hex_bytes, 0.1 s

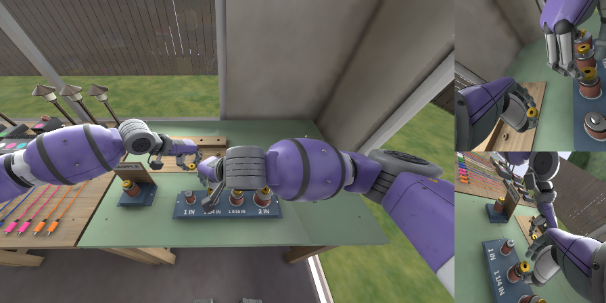R -47 409 225, 0 100 0, -63 0 77, 31, tips 14 23 124, 24 70 125, 7 70 125, -10 42 59. L -132 449 334, 0 100 0, -77 0 -64, 18, tips 15 -31 124, 24 -64 125, 6 -64 125, -11 -43 56. Base. Head 0 48. Camera 528, 0 74 67, 100 0 0

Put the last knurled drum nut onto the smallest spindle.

76F79D7AF800800800A9E8008008008008008008008008008008048148BD88978D800800800F8E8077F17FB80080D7FD80180D7FA800800800800800800800800
